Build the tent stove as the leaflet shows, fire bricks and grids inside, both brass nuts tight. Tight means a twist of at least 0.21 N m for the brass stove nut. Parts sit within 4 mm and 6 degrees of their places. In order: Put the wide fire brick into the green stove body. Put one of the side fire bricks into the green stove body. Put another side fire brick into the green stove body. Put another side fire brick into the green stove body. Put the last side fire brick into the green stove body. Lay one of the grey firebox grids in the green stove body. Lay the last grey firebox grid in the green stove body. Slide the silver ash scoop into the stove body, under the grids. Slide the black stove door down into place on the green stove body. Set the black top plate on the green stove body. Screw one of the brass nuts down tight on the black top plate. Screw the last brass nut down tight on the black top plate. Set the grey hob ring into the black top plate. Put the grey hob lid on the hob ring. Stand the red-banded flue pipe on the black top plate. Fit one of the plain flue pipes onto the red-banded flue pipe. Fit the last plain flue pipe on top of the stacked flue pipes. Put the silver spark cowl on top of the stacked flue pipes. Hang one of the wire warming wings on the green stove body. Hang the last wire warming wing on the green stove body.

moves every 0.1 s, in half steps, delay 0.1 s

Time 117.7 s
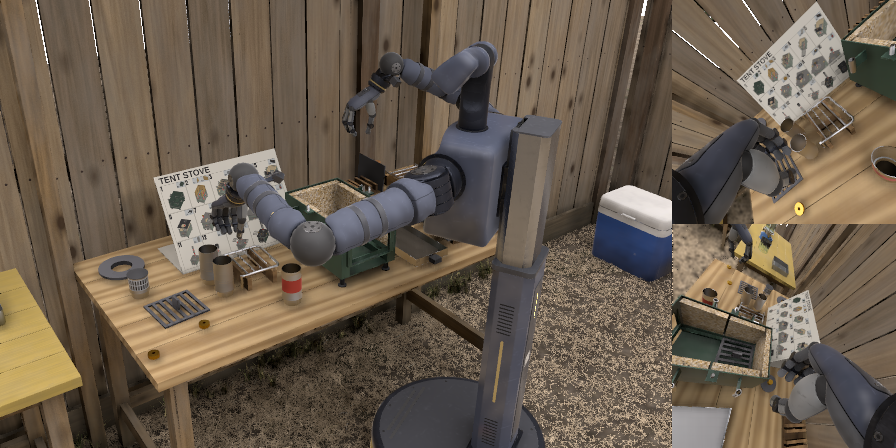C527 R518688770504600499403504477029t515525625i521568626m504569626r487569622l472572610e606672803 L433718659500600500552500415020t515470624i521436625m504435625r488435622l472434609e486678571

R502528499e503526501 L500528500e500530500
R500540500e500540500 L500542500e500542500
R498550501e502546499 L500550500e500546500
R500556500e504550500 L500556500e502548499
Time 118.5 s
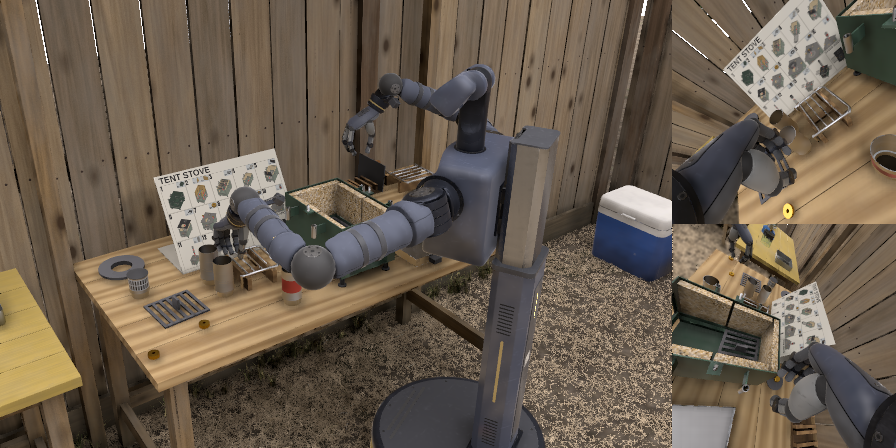C527 R518705770504600499403504477029t515525625i521568626m504569626r487569622l472572610e607686803 L433735659500600500552500415020t515470624i521436625m504435625r488435622l472434609e486693571

R500536500e500536500 L500536500e500536500
R501536502e500538500 L500536500e500536500
R502534499e500536500 L500534500e500536500
R500534500e500534500 L500534500e500536500
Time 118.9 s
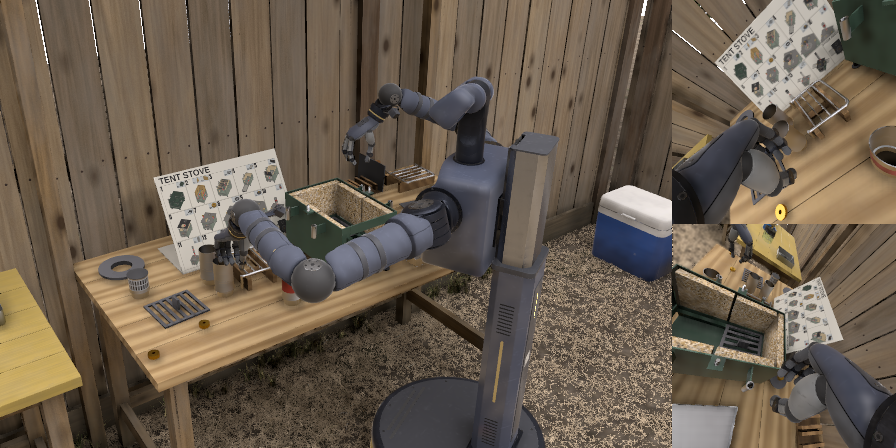C527 R518713770504600499403504477029t515525625i521568626m504569626r487569622l472572610e607695803 L433743660500600500552500415020t515470624i521436625m504435625r488435622l472434609e486701571

R500530500e498534501 L500530500e500534500
R500520500e496530500 L500520500e498528501
Le500518500
L502500499
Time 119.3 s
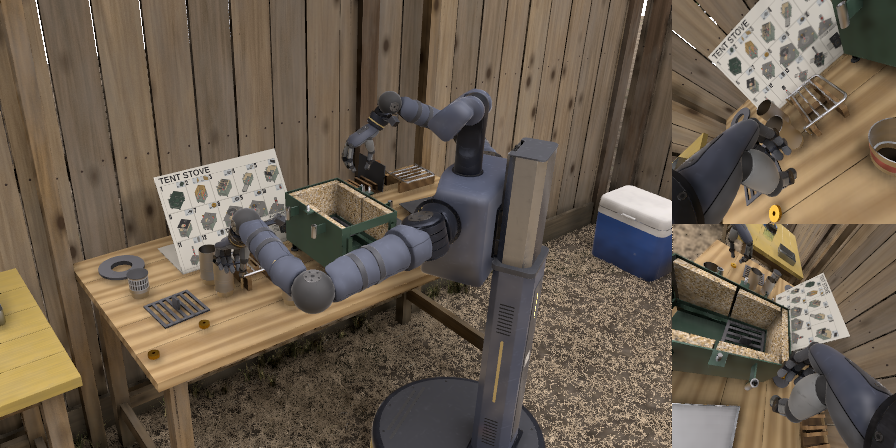C527 R518719770504600499403504477029t515525625i521568626m504569626r487569622l472572610e607702803 L433748660500600500552500415020t515470624i521436625m504435625r488435622l472434609e486708571

hold
hold
hold
L481498502500494500500t500504500i500496500m500496500r500496500l501496500
